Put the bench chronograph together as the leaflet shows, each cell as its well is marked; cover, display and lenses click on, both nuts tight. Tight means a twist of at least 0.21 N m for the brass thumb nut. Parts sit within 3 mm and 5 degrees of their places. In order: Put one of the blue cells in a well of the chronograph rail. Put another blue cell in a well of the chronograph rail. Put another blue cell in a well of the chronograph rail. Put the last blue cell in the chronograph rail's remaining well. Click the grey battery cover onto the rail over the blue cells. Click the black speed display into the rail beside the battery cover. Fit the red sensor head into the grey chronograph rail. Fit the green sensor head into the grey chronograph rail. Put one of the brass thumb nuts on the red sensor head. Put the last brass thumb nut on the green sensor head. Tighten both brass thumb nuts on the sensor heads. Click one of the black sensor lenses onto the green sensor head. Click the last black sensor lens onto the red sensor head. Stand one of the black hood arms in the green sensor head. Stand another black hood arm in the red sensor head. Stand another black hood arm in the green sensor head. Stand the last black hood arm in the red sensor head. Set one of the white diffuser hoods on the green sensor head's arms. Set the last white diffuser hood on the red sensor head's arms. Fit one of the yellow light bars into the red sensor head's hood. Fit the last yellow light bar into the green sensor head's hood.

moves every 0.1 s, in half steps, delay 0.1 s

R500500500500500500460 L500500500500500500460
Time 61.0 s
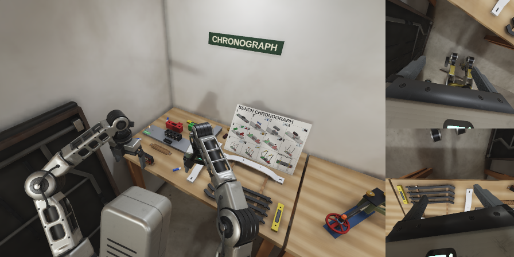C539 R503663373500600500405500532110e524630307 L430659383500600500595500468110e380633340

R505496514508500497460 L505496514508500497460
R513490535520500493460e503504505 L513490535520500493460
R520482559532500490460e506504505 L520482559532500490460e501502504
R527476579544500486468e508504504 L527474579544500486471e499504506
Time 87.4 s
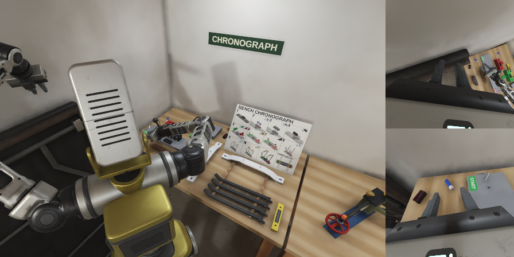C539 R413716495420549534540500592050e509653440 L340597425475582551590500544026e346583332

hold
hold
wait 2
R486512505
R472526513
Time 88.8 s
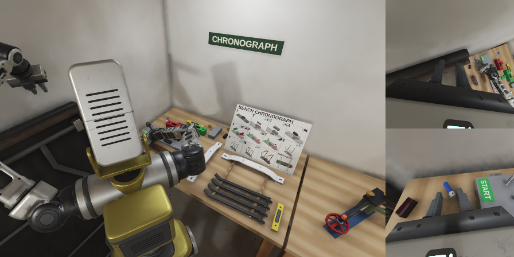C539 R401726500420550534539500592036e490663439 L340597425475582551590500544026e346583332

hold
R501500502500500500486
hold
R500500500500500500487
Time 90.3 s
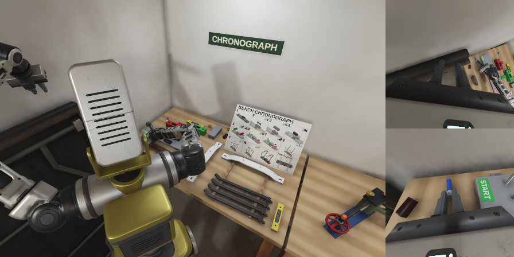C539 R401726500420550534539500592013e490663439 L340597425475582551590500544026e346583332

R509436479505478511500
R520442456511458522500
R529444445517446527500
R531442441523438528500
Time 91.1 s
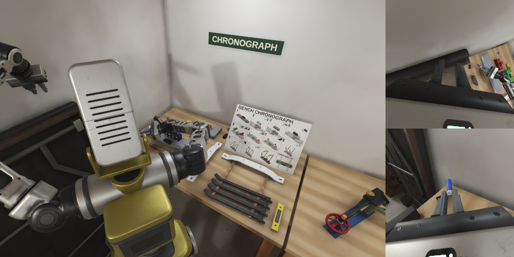C539 R410702483404526486481480596013e505660439 L340597425475582551590500544026e345583332

R556456492553462477500
R560462511553474464500
R563470526552486456500
R565478532550496450500
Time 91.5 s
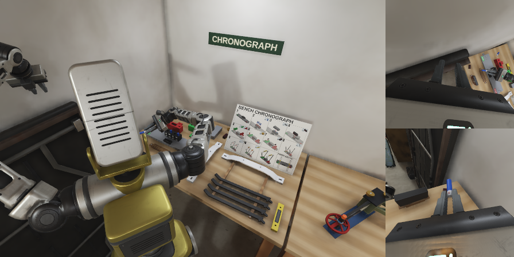C539 R421692481416548473450454573013e510648441 L340597425475582551590500544026e346583332

R567484536548504446500e532408490
R570486536547508445500e522410487
R572486532545510443500e516418484
R574488528543512443500e508430484
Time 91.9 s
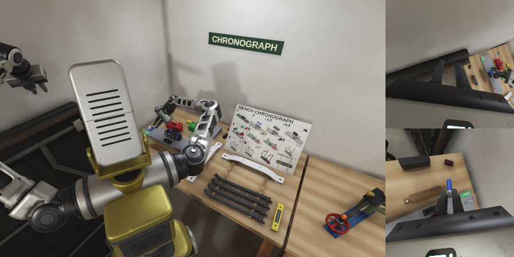C539 R436688488443582497431454556013e517629439 L340597425475582551590500544026e346583332

R571494528543512443500e499448488
R565502532540514442500e483476500
R547518545536514440500e452500515
R525534556530512439500e411514527
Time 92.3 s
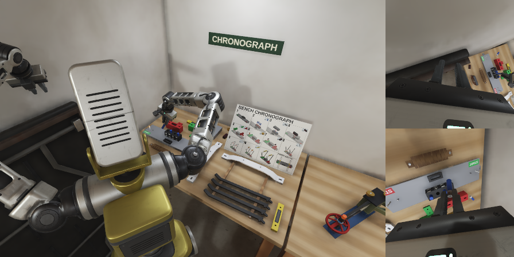C539 R451687494483594529419470551013e517618437 L340597425475582551590500544026e346583332

R493554559518510446500e379540530
R471568555506508457500e369566522
R470566534500504473500
R482552516499500488500
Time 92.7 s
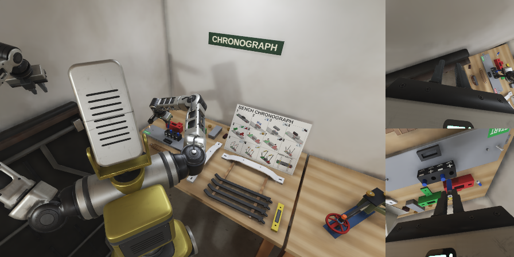C539 R452697507522588542416495554013e494626442 L339597425475582551590500544026e345583332

R492528506
R497512500500500500500
hold
R499502498
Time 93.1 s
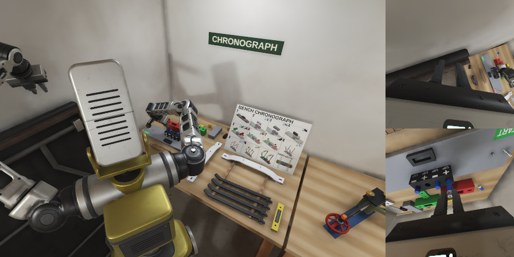C539 R449704509527587542416499555013e487631443 L340597425475582551590500544026e346583332

R500500500499500498500
R499500498498500494500
R498500497496500491500
R500502500
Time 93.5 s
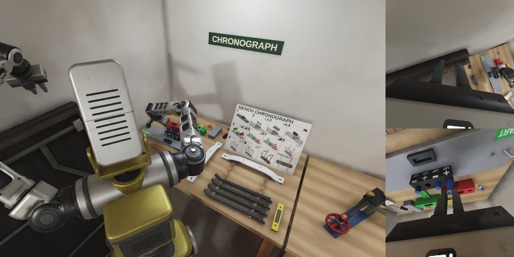C539 R449704509529586542416502555013e486632443 L340597425475582551590500544026e345583332

R502504503
R502506503
R502506503
R501516502
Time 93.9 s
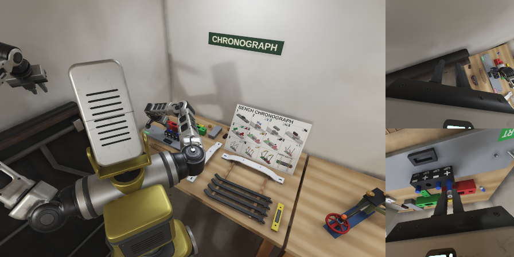C539 R449705509531586540416505555013e484633442 L340597425475582551590500544026e345583332

R500528500
R499532498
R500528500
R500518500
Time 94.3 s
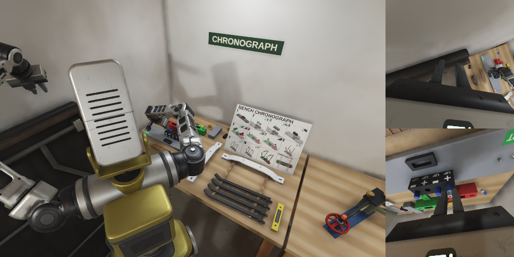C539 R449710509531586540416505555013e483636442 L340597425475582551590500544026e345583332

R500506500
hold
hold
R500500500500500500510 L492496479499496491500
R500498500500500500509 L485492452499490481500
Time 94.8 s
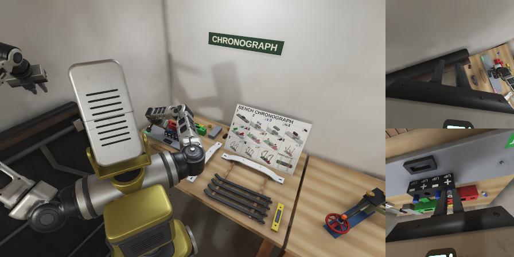C539 R449712509531586540416504555013e482637442 L340597425475582551590500544026e345583332

R498480497 L480486423499484471500
R497460495 L483484404496480463500
R495452493 L497486392494478460500
R497458495 L514492392492476461500
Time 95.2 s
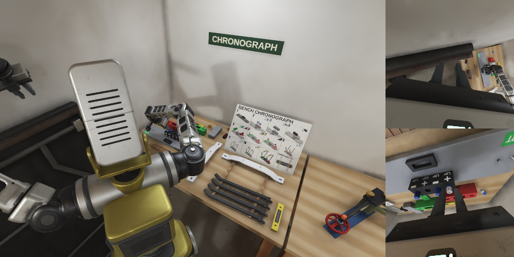C539 R449708508531586540416504555022e483634442 L336594410487587548583483554026e342586323

R498474497 L546504406489474461500
L576516424488474462500
L594528450486476463500
L605536475485476462500e496508488
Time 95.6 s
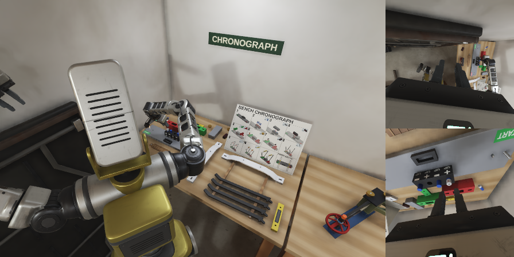C539 R448702508531586540416504555022e484631442 L345594389504591542563466569026e339589310

L605542496483476463500e500502503
L599542508481478467500e503494510
L579534510484482474500
L554526511490486483500
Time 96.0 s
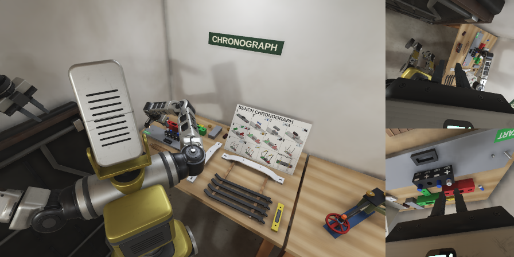C539 R448702508531586540416504555022e484631442 L367602387521592533540461583026e339590309

L527514507495492489500
L510504503
hold
hold
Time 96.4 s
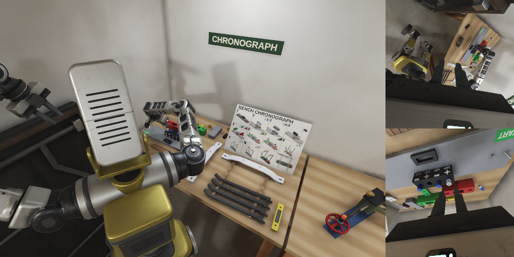C539 R448702508531586540416504555022e484631442 L374606388527591530531462587026e339589310

B504500500
B515500500
B530500500
B544500500
